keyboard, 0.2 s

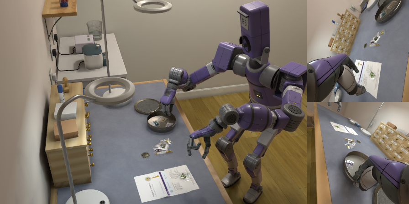R 84 1018 1455, 5 100 -3, -59 0 -81, 0, tips 15 38 124, 23 53 125, 6 53 125, -10 42 57. L 183 922 1012, -13 90 -41, 95 -1 -31, 28, tips 15 -16 125, 15 -76 126, 6 -43 74, -10 -40 66. Camera 1049, 0 54 84, 100 0 0

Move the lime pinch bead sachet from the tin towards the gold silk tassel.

R> s2 e2
